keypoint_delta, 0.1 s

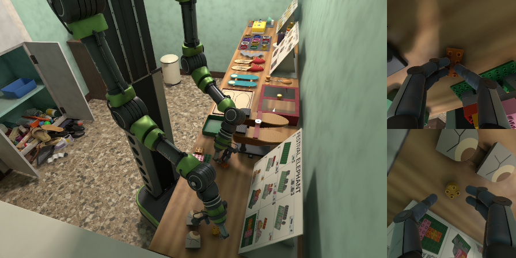R 17 823 384, 0 100 0, -52 0 86, 54, tips 0 -36 145, 12 35 146, -12 35 147. L 73 839 718, 0 100 0, -78 0 -63, 9, tips 0 14 145, 12 -12 146, -12 -12 146. Base. Camera 869, -5 66 75, 100 8 0

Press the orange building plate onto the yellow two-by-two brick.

R500500500497500504502500496t500500500i500500500m500501500 L500491500506500506492500495t500494498i500505499m500505498 B500500500
